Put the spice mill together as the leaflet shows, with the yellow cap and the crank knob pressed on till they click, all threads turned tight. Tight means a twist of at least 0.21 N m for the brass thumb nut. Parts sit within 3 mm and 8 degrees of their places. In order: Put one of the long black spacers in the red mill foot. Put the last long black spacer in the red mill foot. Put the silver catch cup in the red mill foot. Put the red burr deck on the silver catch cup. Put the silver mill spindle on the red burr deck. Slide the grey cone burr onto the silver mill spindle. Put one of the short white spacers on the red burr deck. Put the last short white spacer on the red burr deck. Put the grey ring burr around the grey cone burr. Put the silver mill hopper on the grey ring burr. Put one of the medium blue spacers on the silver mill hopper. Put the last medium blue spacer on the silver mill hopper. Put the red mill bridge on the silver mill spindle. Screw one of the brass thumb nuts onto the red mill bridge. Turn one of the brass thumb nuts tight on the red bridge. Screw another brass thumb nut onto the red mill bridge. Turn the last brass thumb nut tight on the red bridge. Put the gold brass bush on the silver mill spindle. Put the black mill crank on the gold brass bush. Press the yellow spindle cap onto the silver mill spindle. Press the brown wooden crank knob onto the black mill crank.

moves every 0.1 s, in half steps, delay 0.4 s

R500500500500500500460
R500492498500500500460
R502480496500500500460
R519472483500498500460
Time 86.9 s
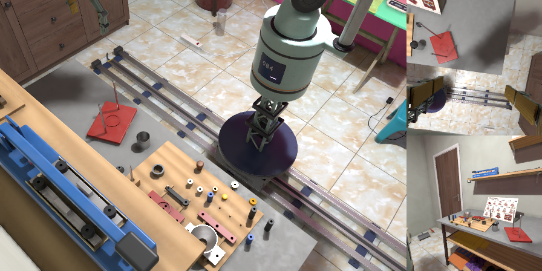C553 R402735560500600500424500565176e494575564

R539472461500494500460
R560486438500488500460
R577506421500484500460
R587522413500482498460
R589526411500480498460
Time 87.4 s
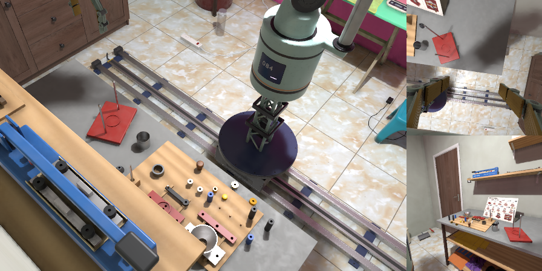C553 R406730556500600500423500563135e498571562

R587524411500480498460
R587524411498480496467
R587524411498480496500
R587526411498480496500
R589524411498480496500
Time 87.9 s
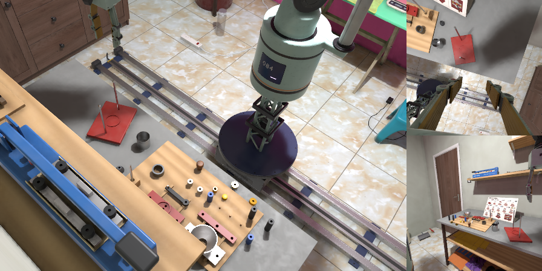C553 R426734536498600501414498551070e506564551

R589524411498480496500
R587526411496480498500
R587526411496480498500
R587526413498482496500
R587526411498482496500
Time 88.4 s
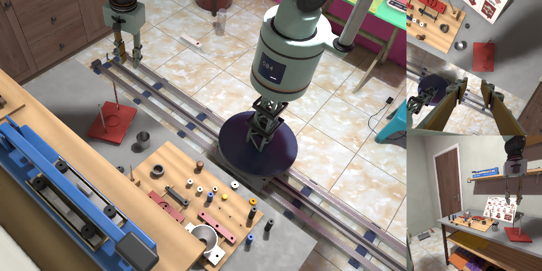C553 R450740512499600501406498534044e515560536

R587526411498480496500
R589524411496480496500
R587526409496480496500
R587526409496480496500
R587526409496480496500
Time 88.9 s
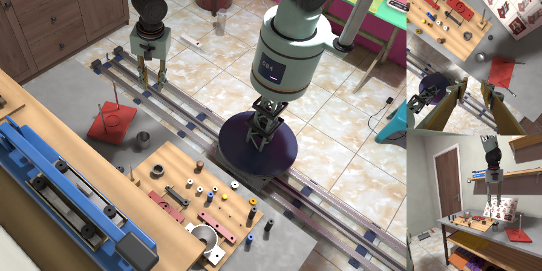C553 R474747489498600502401498517044e524559518

R587526411496480498500
R589526411498480498500
R589526409498480496500
R587526409496480496500
R587526411496480496500
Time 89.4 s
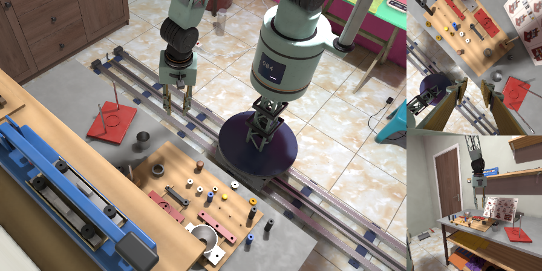C553 R497754465499600501400499498044e534561499

R589526411496480496500
R589526409496480496500
R587526407496480498500
R589526409496480498500
R589528409496480496500
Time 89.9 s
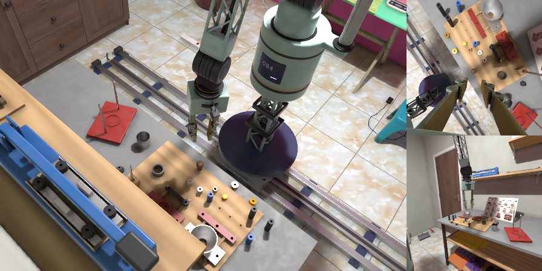C553 R521760442499600502402499480044e547566479

R587526407496480496500
R587526409498480496500
R589526409498480498500
R589526409496480498500
R589526407496480496500
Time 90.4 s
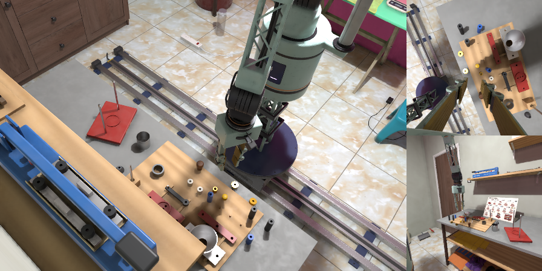C553 R545767418499600501407499462044e563573461

R587528409496480496500
R583532411496482498500
R569538428496486498500
R548546448494490498500
R525544471
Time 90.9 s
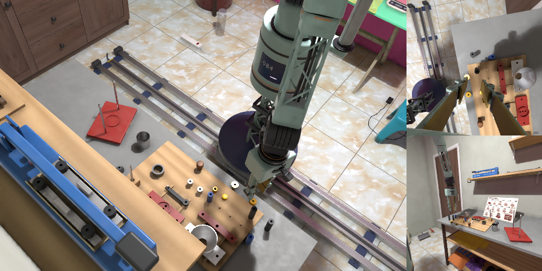C553 R569774395499600502416500446044e581583446

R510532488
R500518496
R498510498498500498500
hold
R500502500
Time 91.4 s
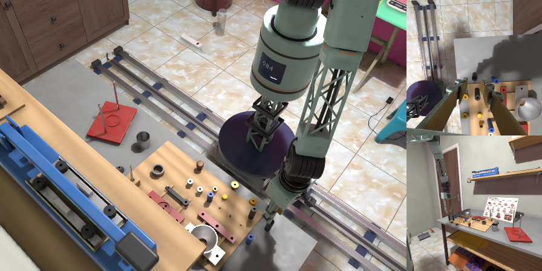C553 R583785381499600501422500438044e592596434

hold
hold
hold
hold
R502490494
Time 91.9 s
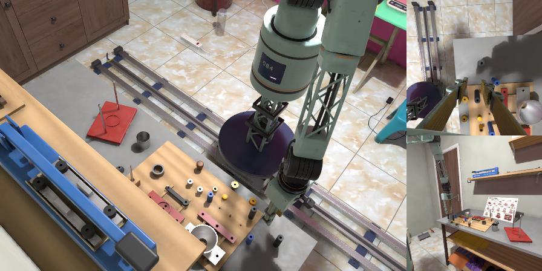C553 R583786381500600500422500438044e592597434

R504480486500498500500
R517476461500490500500
R528482437500484500500
R532500433500482500500
R526514445500486500500
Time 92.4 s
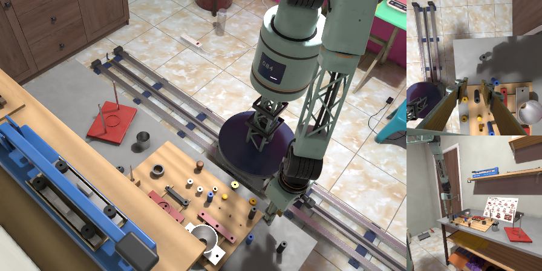C553 R583785380500600500422500438044e592596434

R515522467
R506520486
R502514498
hold
R500502500
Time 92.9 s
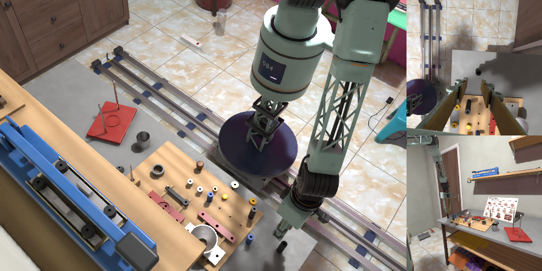C553 R589784366499600501430500429044e597600430

hold
hold
R502490494
R504482488
R509486480500498500500
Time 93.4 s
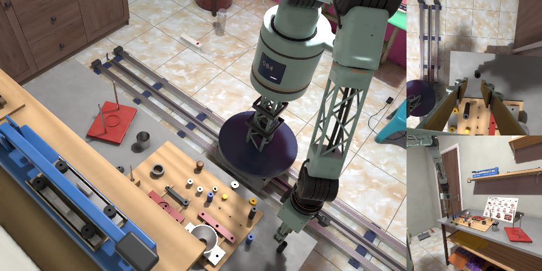C553 R590786365500600500430500429044e597603429

R511498476
R509510480
R504514488
R500512496
R500508500
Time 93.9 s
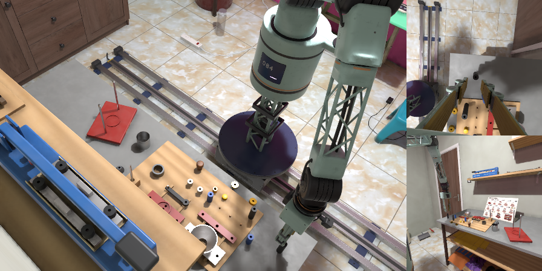C553 R591784362500600500431500428044e598602429

hold
hold
hold
R498510500
R498522502
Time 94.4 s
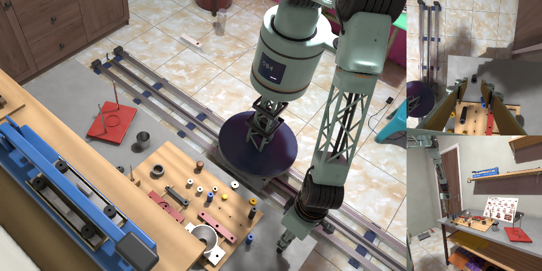C553 R592786360500600500431500428044e599605427

R500538502
R500546500
R500540498
R500530500
R500512500
hold
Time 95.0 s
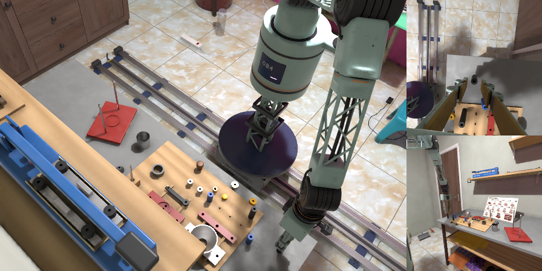C553 R592791360500600500431500428044e599608425

hold
R500500500500500500467
hold
hold
hold
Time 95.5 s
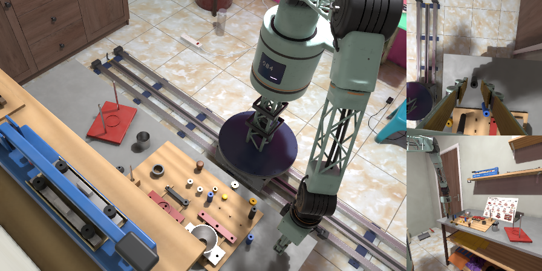C553 R592797360500600500431500428044e598613423

hold
hold
hold
hold
R500486500
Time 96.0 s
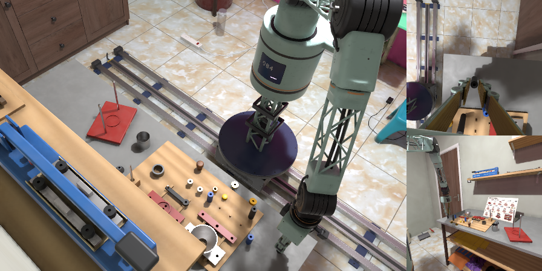C553 R592797360500600500431500428022e598613423

R496470504
R482448513500502500500
R461436527500506500500
R434438546502512498500
R412452561502516498500
R398464566502518498500
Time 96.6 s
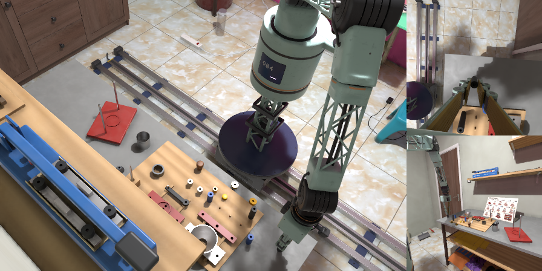C553 R590791361499600499430499428021e598608426

R395466570504518500500
R397466570504518502500
R397468568504518502500
R397468570504518502500
R397468570504520502500
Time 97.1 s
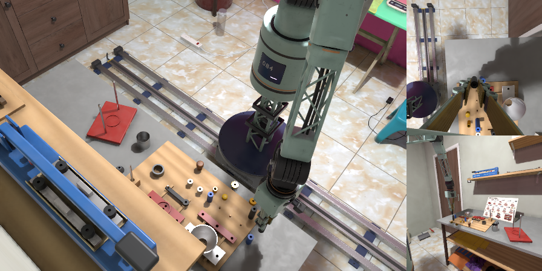C553 R567778376501600498421500439021e581593438

R397468570504520502500
R395468568504518502500
R395468568504518502500
R397468568504518500500
R397468570504518502500
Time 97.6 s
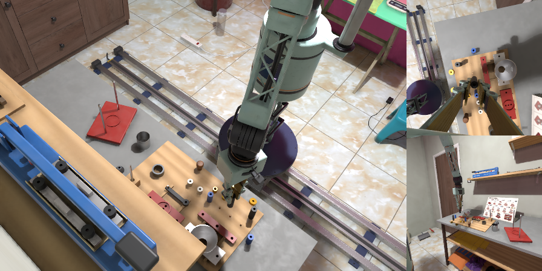C553 R543771393501600498412500452021e567585448

R395468570504518502500
R395466570504518502500
R395468570502518502500
R395468568502520502500
R397468568502520502500
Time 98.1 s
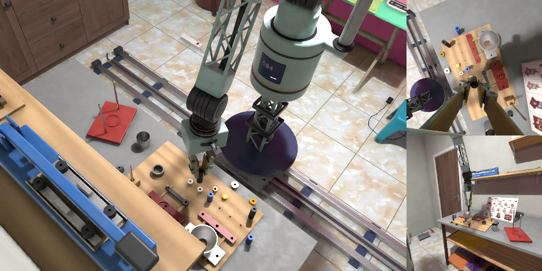C553 R515762411501600499406500467021e550578464

R397466568504518502500
R395468568504518502500
R395468570504518504500
R395468570502518504500
R397468568502518502500
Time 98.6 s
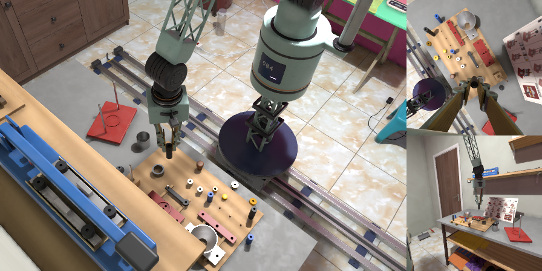C553 R485752431501600499401501485021e532573483

R395468568502518502500
R395468568504518502500
R395468570502518504500
R395470568502518504500
R397470568502518502500
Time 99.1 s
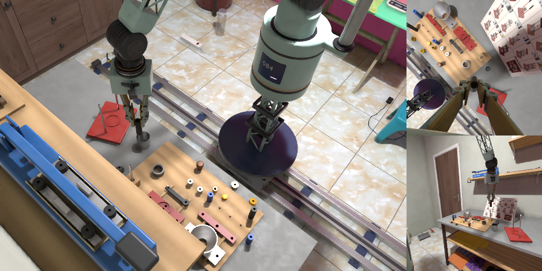C553 R457743450501600499400501502021e520572498

R400474566502518502500
R408484561502516504500
R430508546502512504500
R457532528
R480540511
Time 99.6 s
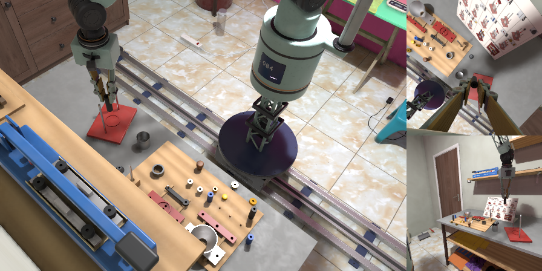C553 R432735466502600499402502517021e511574509

R494528502
R502514500
R502508498
hold
hold
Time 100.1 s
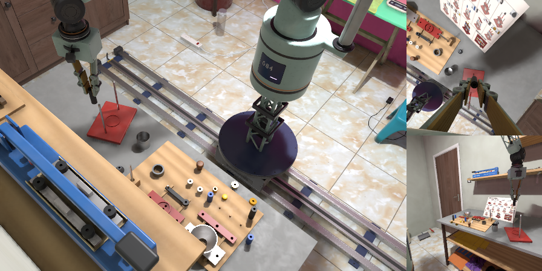C553 R418740475501600500403501524021e501581515

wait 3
R500502502
R502504506
R506506508
R506504510
R506504510
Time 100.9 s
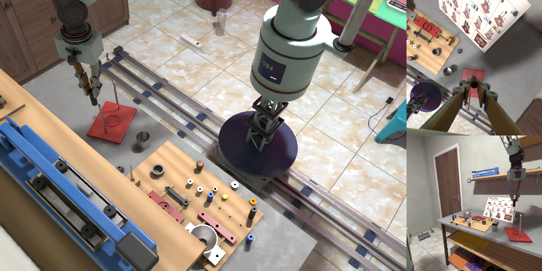C553 R419741475500600500403500524021e501581514

R506506508
R506506508
R504506508
R504508508
R502510504
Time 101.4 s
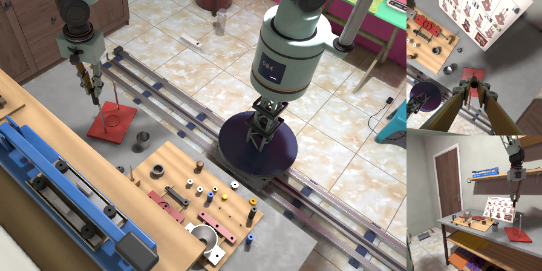C553 R420742477500600500403500524021e501580515

R502512502
R500512502
R500512500
R500510500
R500510500
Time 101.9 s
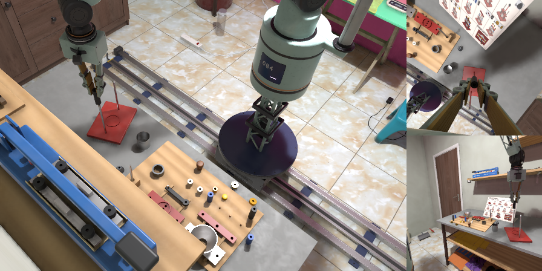C553 R421744479500600500403500524021e500581516

R500510500
R500508500
hold
hold
R500512500
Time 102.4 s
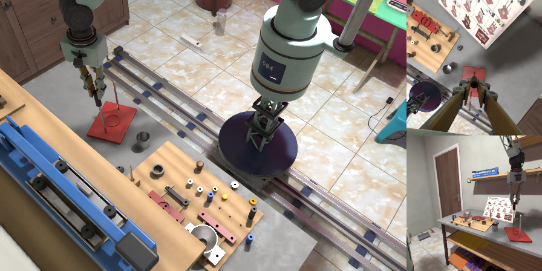C553 R421748479500600500403500524021e499582515

R500528500
R500550500
R502570502
R500578500
R500576500
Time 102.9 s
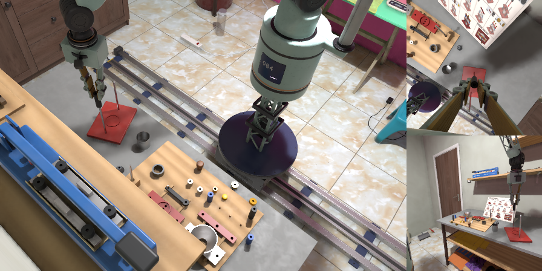C553 R421750479500600500403500524021e498584514

R500576500
R500576500
R500574500
R500574500
R500568498
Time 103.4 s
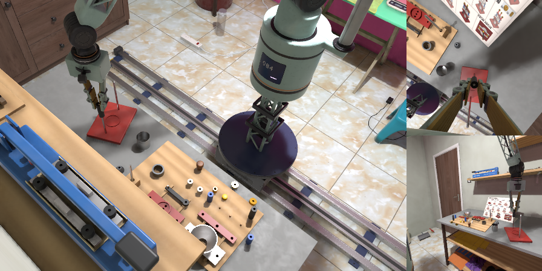C553 R421768479500600500403500524021e490596511

R500558498
R500538500
R500522500500500500515
R500510500
hold
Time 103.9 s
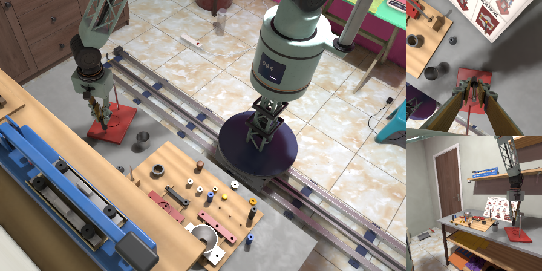C553 R421786479500600500403500524021e484607508

hold
hold
hold
R500486500
R500468500
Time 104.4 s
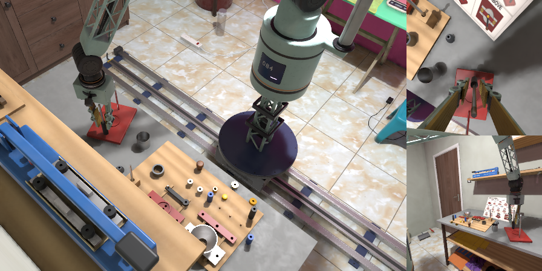C553 R421793479500600500403500524036e482611507

R500440500
R500416500500500500500
R500396500
R500390500
R504396496
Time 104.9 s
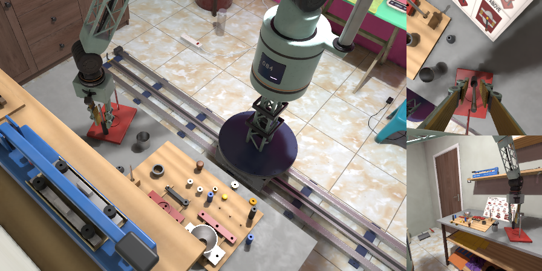C553 R421789479500600500403500524036e483609508

R510408492500498498508
R518440489500496498500
R525472485502496498500
R529494481502494496500
R533500479
